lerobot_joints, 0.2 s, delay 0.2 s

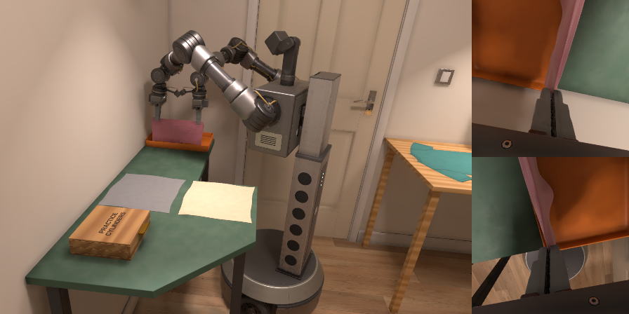R joints 122 -15 -102 86 -71 33 171, 434 106 149, 0 0 -100, 38 -93 0, 2. L joints 130 6 -145 83 -45 39 -173, 621 181 149, 9 4 -100, -38 93 0, 2. Torso joints 599. Base. Camera -378 1415 642, 38 -83 -40, -89 -44 7
{"right_j1.pos": 122.5, "right_j2.pos": -15.0, "right_j3.pos": -102.5, "right_j4.pos": 85.7, "right_j5.pos": -70.5, "right_j6.pos": 32.7, "right_j7.pos": 170.8, "right_grip.pos": 2, "left_j1.pos": 130.1, "left_j2.pos": 6.0, "left_j3.pos": -145.0, "left_j4.pos": 83.4, "left_j5.pos": -45.3, "left_j6.pos": 39.1, "left_j7.pos": -172.5, "left_grip.pos": 2, "t1.pos": 599.0, "forward.pos": 0.0, "left.pos": 0.0, "turn_left.pos": 0.0}

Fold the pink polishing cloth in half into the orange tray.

{"right_j1.pos": 119.6, "right_j2.pos": -14.1, "right_j3.pos": -103.5, "right_j4.pos": 87.6, "right_j5.pos": -69.7, "right_j6.pos": 29.5, "right_j7.pos": 171.5, "right_grip.pos": 2, "left_j1.pos": 127.6, "left_j2.pos": 5.6, "left_j3.pos": -144.5, "left_j4.pos": 83.7, "left_j5.pos": -44.4, "left_j6.pos": 35.9, "left_j7.pos": -171.1, "left_grip.pos": 1, "t1.pos": 599.0, "forward.pos": 0.0, "left.pos": 0.0, "turn_left.pos": 0.0}
